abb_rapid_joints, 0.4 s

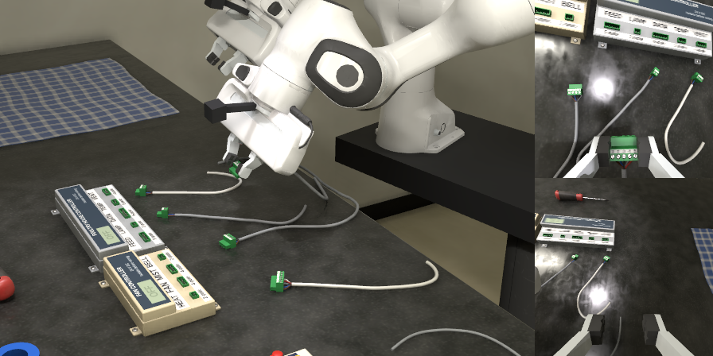R joints 2 -5 -2 136 -90 13 -88, 626 -320 199, 73 -22 -64, -20 -97 11, 36. L joints 18 51 27 73 -45 33 -122, 738 -134 100, 48 -22 -85, -12 -98 19, 24. Camera 1434 773 598, -58 -70 -42, -76 65 -2
T_ROB_R: MoveAbsJ [1.7,-4.9,-1.8,135.9,-89.7,12.6,-87.7], vmax, fine, tool0;
T_ROB_R: g_MoveTo 35.8;
T_ROB_L: MoveAbsJ [17.6,51.1,26.9,72.7,-45.0,33.4,-122.1], vmax, fine, tool0;
T_ROB_L: g_MoveTo 24.2;

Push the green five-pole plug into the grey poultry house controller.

T_ROB_R: MoveAbsJ [7.2,-2.1,4.5,131.5,-108.6,16.9,-81.0], vmax, fine, tool0;
T_ROB_L: MoveAbsJ [-10.0,46.6,50.1,87.7,-20.5,35.7,-137.6], vmax, fine, tool0;
T_ROB_L: g_MoveTo 0.0;
